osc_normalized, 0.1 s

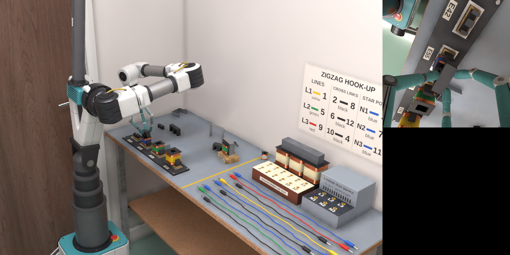R 341 35 891, 15 -23 -96, 99 2 15, 27, tips 0 -19 200, 18 10 200, -17 11 200. Base. Camera -622 -1761 1837, 51 75 -42, 82 -57 0

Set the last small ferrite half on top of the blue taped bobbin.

[0.001, -0.006, -0.003, 0.000, 0.000, 0.000, 0.86, 0.000, 0.000, 0.000, 0.000, 0.000, 0.000, 0.000, 0.000, 0.000, 0.000, 0.000, 0.000]
